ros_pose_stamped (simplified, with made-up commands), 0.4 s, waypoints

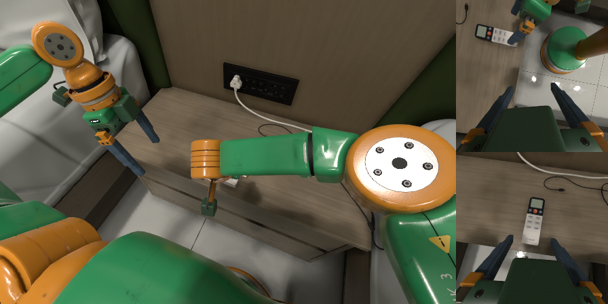R 364 128 104, 49 6 -87, 7 -100 -3, 80. L 281 289 184, -1 -25 -97, -96 -27 8, 80. Camera 119 30 541, 53 22 -82, 39 -92 0
right_pose: {position: {x: 0.3638, y: 0.1282, z: 0.1040}, orientation: {x: -0.966, y: -0.028, z: -0.255, w: 0.024}}
right_gripper: {position: 0.0800}
left_pose: {position: {x: 0.2811, y: 0.2890, z: 0.1840}, orientation: {x: 0.795, y: -0.593, z: 0.072, w: 0.105}}
left_gripper: {position: 0.0800}

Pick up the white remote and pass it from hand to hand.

right_pose: {position: {x: 0.3700, y: 0.1293, z: 0.0458}, orientation: {x: -0.966, y: -0.028, z: -0.255, w: 0.024}}
left_pose: {position: {x: 0.2810, y: 0.2886, z: 0.1339}, orientation: {x: 0.795, y: -0.593, z: 0.072, w: 0.105}}
